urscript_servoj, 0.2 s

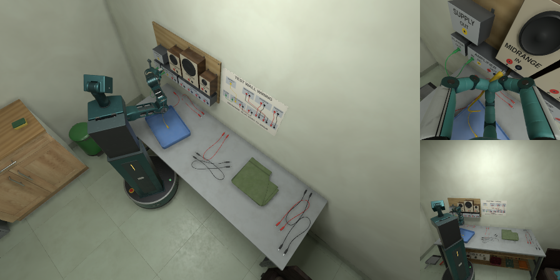R joints 73 63 127 81 -110 132, 370 -362 452, 66 -49 -56, -68 -71 -18, 0, tips 0 -10 138, 4 3 134, -9 5 138. Torso joints 555. Base. Camera -979 -355 1620, 50 -14 -86, -29 -96 0
servoj([1.2811, 1.0983, 2.2098, 1.4214, -1.9215, 2.2981])
rq_move(255)
set_thumb([0.000, -0.010, 0.138])
set_index([0.004, 0.003, 0.134])
set_middle([-0.009, 0.005, 0.138])
set_torso([0.555])
set_base([0.000, 0.000, 0.0000])

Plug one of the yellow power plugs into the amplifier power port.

servoj([1.1935, 0.9535, 2.1995, 1.3500, -1.9208, 2.1887])
rq_move(230)
set_thumb([0.000, 0.010, 0.120])
set_index([-0.016, -0.009, 0.113])
set_middle([0.017, -0.010, 0.110])
set_base([0.000, 0.000, 0.0001])
